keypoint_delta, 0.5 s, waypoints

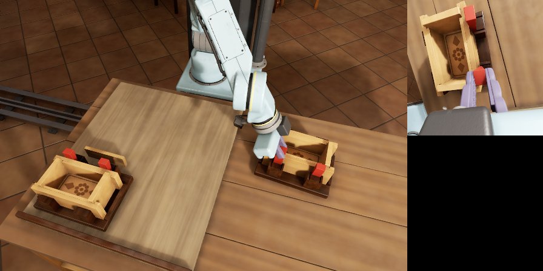R 197 570 418, 52 84 -15, -37 6 -93, 16. Camera 689, 0 78 62, 100 0 0

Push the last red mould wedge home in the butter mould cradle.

R500517501496501485507499513
